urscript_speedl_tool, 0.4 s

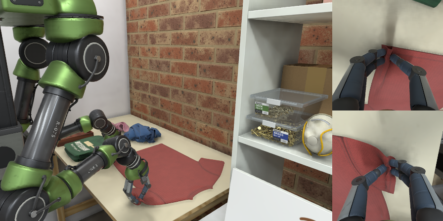R -108 568 811, 1 100 1, -86 1 -51, 6, tips 0 -10 146, 12 12 147, -12 13 146. L -263 569 1136, 0 100 0, 72 0 70, 10, tips 0 14 145, 12 -12 147, -12 -13 147. Base. Camera 587, 0 27 96, 100 0 0

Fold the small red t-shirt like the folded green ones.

speedl(in_tool([0.002, -0.006, 0.000, 0.00, 0.00, 0.00]), a=5) # right
rq_move(255) # right
set_thumb([0.000, 0.010, 0.000]) # right
set_index([0.000, -0.013, 0.001]) # right
set_middle([0.000, -0.010, 0.001]) # right
speedl(in_tool([0.002, 0.007, -0.001, 0.00, 0.00, 0.00]), a=5) # left
rq_move(255) # left
set_thumb([0.000, -0.013, 0.000]) # left
set_index([0.000, 0.014, 0.000]) # left
set_middle([0.000, 0.014, 0.000]) # left
set_base([0.000, 0.000, 0.000])
